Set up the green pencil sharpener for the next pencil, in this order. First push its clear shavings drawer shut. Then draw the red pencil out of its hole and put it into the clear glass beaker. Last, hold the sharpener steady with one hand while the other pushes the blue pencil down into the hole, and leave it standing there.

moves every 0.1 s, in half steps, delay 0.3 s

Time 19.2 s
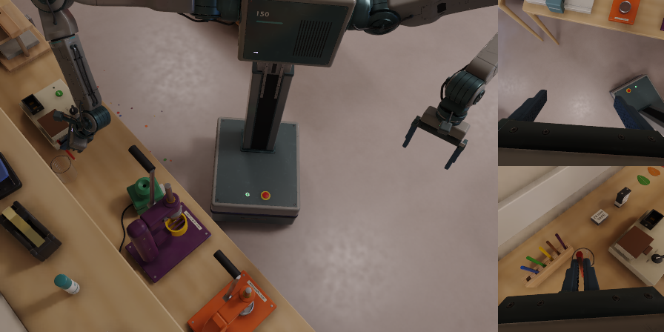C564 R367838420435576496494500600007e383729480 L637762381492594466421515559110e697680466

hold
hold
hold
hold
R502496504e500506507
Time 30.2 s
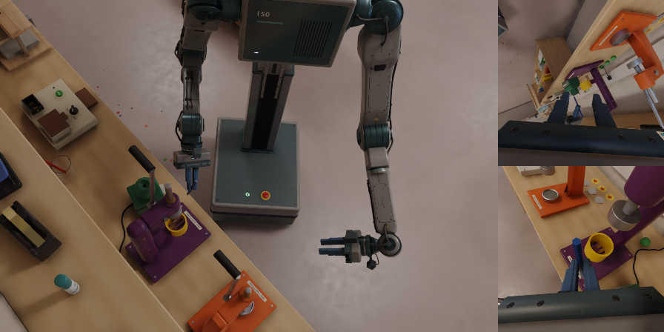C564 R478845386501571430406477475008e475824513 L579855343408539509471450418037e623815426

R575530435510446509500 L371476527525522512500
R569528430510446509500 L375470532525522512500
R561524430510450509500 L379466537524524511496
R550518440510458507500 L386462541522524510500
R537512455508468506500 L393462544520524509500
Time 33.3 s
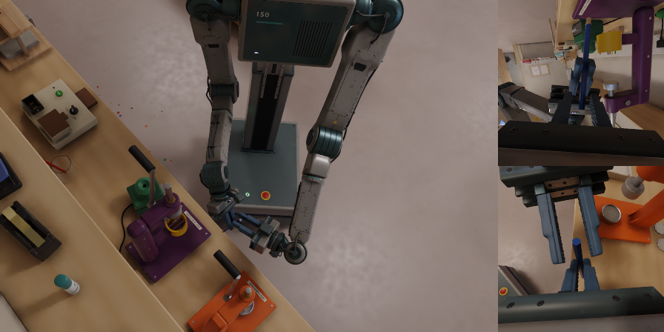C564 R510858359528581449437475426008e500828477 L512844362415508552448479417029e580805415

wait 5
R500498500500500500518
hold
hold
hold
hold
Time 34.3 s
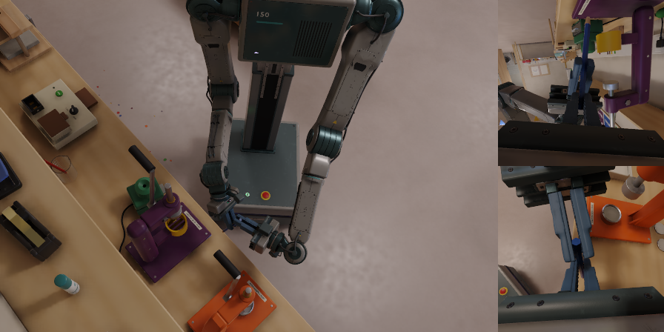C564 R510858359528581449438475426008e500828477 L512844362415508552448479417008e580805415

hold
R496486509
R491468520
R481454535498500499500
R474452550497500493500
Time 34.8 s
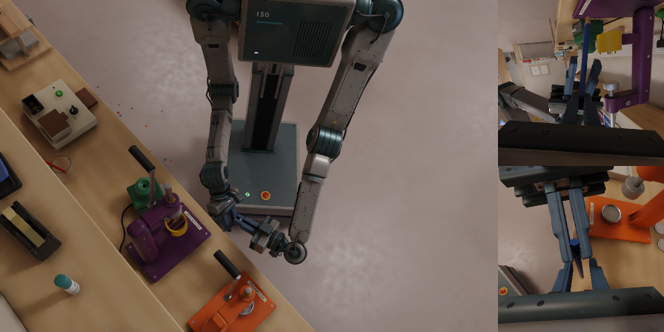C564 R510858359528581449438475426026e500828477 L512844362415508552448479417008e580805415

R463464566496500485507
R451484580492498476500
R438498588490498469513
R429504592487498465500
R419504585489500466507
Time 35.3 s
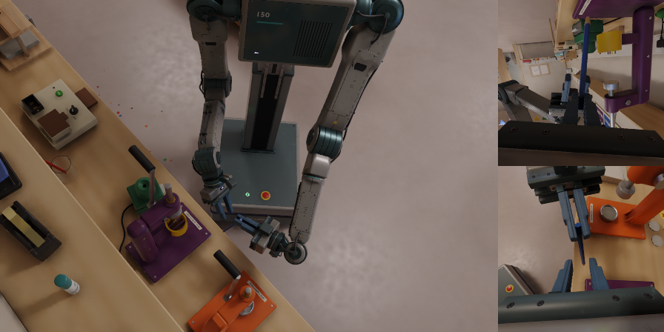C564 R504850369533578447436477427026e494829484 L512844362415508552448479417008e580805415

R409502574490500472500
R399500557493500478507
R393498544495500482500
R388496533496500485508
R387498532496500485500
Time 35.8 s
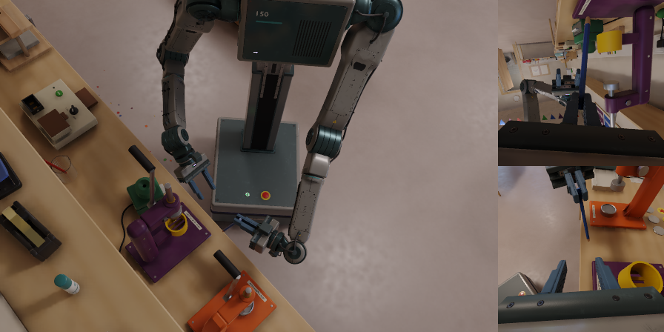C564 R487851387550564442432487428053e455821508 L512844363415508552448479417008e580805415

R385496531496500485507
R385496531496500485500
R386494529495500487507
R386494529495502487500
R384498528495502487508
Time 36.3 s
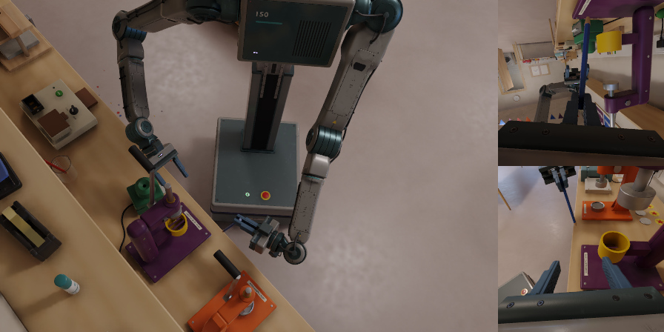C564 R461851395558556440432492427068e419797514 L512844362415508552448479417008e580805415

R384502528494502484500
R399518528493500486508
R422542527495500487500
R454556522495500489504
R480556515
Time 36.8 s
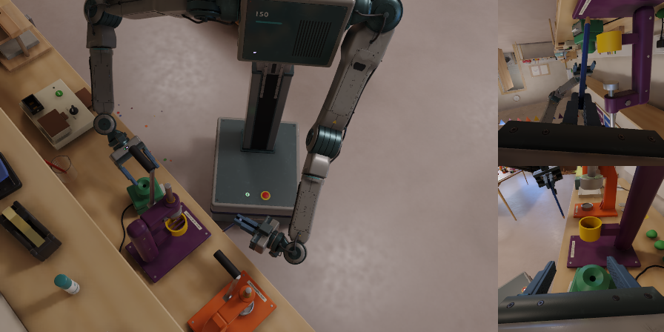C564 R435852401563547438431497428091e402777512 L512844362415508552448479417008e580805415

R496540509498500496500
R503520507
hold
hold
hold
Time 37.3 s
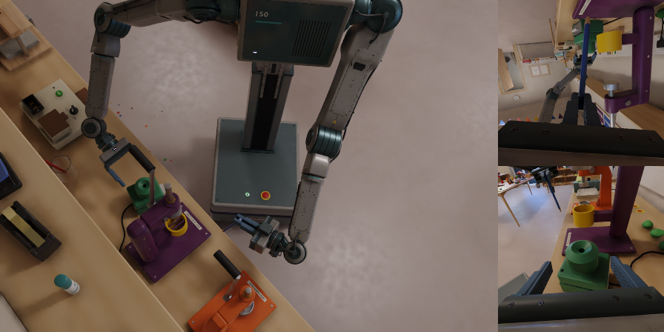C564 R426863405566541437431500428095e408786511 L512844362415508552448479417008e580805415

R514514486500500500497 L504474491500498500500
R529530471500500500493 L504450476500494500500
R538538461 L505430465498492499500
R541534460500500500490 L505424460498492499500
R538528465 L506420458500492500500
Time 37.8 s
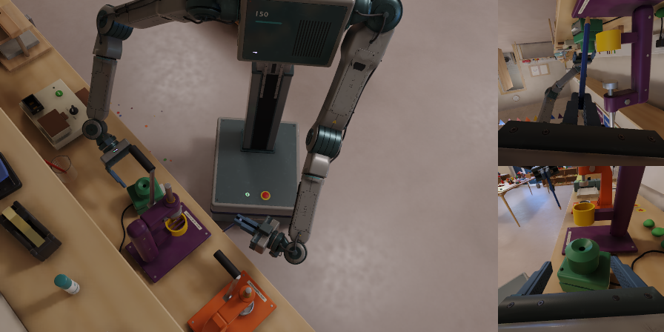C564 R428866403566541437431500428095e412792510 L512840361414508551449479417008e580805416

R532520471 L505420460500492500500
R521510483 L506428466500492500500
L503442473
L503464485500496500500
hold
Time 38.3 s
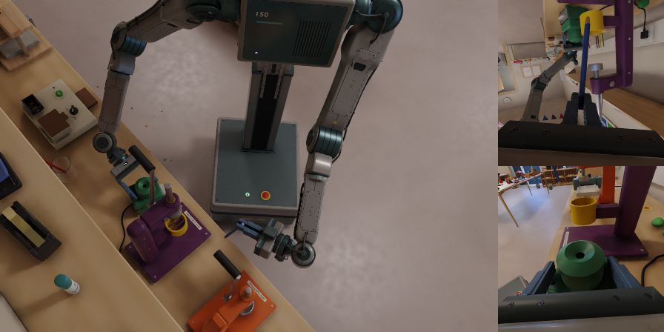C564 R435872396566540437431500428085e419801505 L513825352411509546454479414008e580804415

hold
R502498501500500500460 L503496502
R502498501500500500460
R502496501500500500460
hold
R502498501500500500460
R501498503500500500460
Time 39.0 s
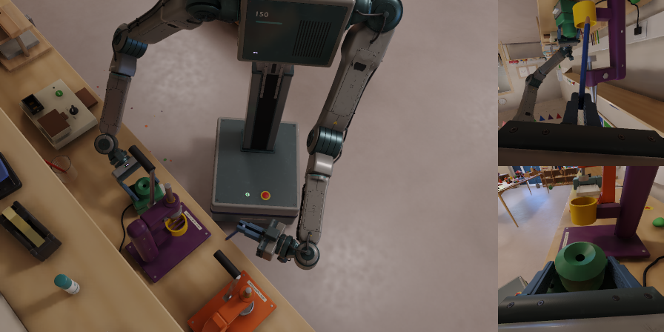C564 R436873395566540437431500428085e421802504 L513819349410509543456479413008e580803413

R501498503500500500490
R501498503500500500490
R502498501499500502490
hold
hold
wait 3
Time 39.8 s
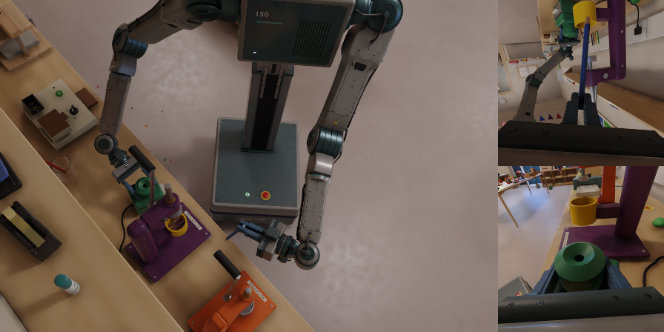C564 R436873395566540437431500428066e420802504 L513819349410509544455479413008e580803413

hold
L503498499
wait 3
R505484503
R509472504
R524464507495498504500
R543464512491496506500
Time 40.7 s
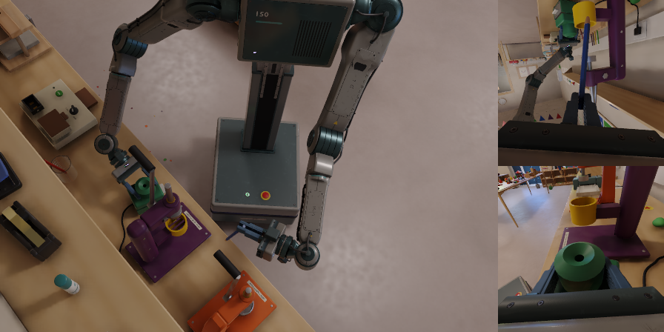C564 R436873395566540437431500428066e420802504 L513820349410509544456479413008e580803413

R562466515489494509500
R573470518488494511500
R580474518485494512500
R580476518485494512500
R575476517485494512500
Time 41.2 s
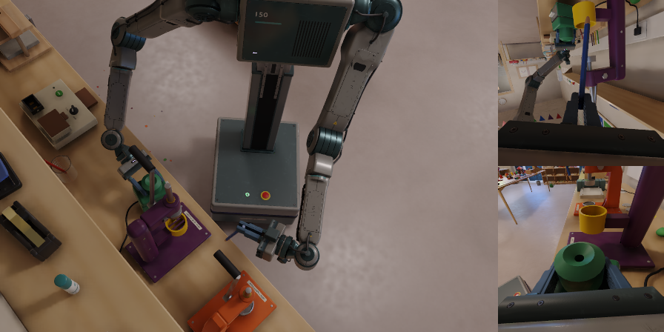C564 R443867397565541437433494426066e419799509 L513820349410509544455479413008e580803413

R571478516486494510500
R558480515487494508500
R544484510491496506500
R526488508
R513492506496498502500
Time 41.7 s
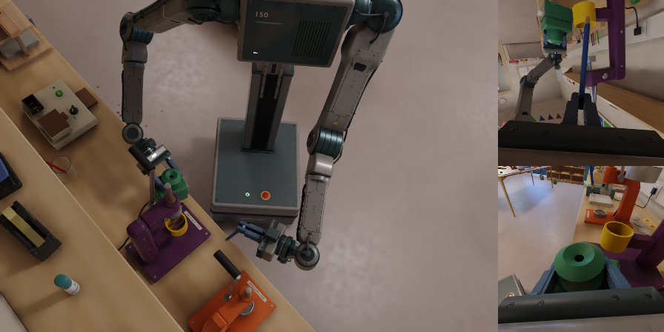C564 R460863400565540435437481425066e425801517 L513820349410509544455479413008e580803413

hold
hold
hold
hold
hold
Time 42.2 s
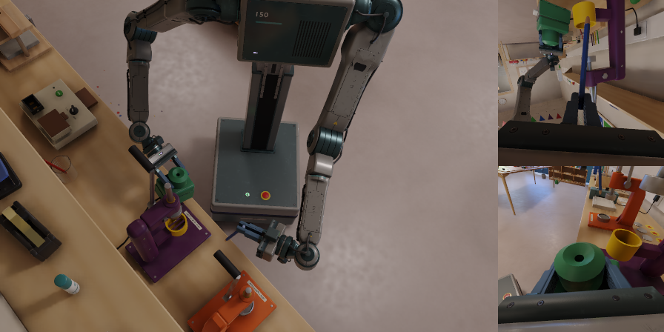C564 R464862401565540435439477425066e428802519 L513820349410509544455479413008e580803413

R503494502
R505494503
hold
hold
R503494502
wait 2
R521496495496498502500
R543498486495496504500
R563500478494494506500
R573502474492492504500 L505496503
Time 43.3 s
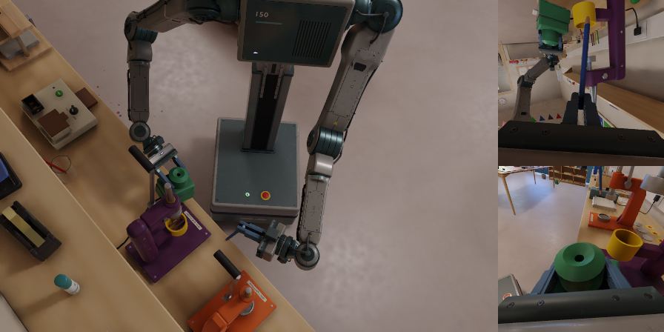C564 R464863401565540435439477425066e428802519 L513820349410509544455479413008e580803413

R574502468492492504500
R572502464492496504500
R565502457494506506500
R560502451493514507500
R552498444494520508500
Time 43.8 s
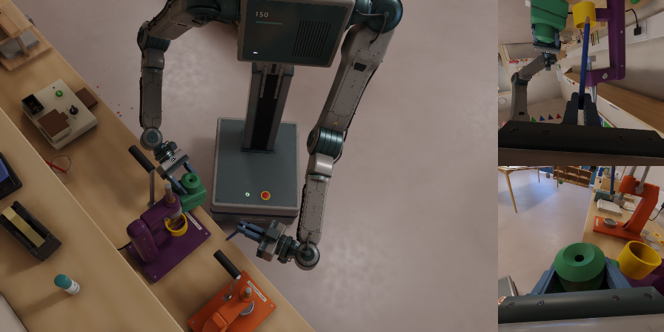C564 R477864396566539436443472423066e440812516 L513820349410509544456479413008e580803413

R547496440494524508500
R538492444497528505500
R531490446497530501500
R524486446499534497500
R522484442499536497500
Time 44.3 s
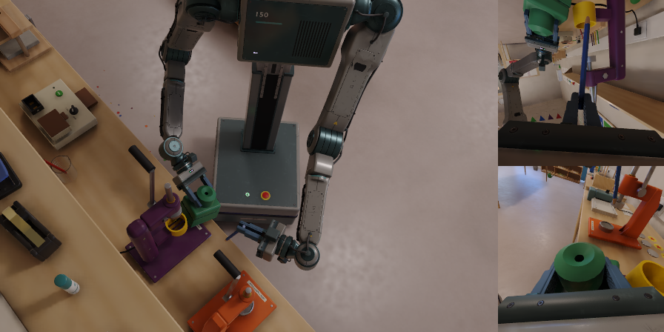C564 R489866384557540428437466430066e459821511 L513820349410509544455479413008e580803413

R520482441501538498500
R519484440500538500500
R515484435497536501500
R513488431496532502500
R507492425497530505500
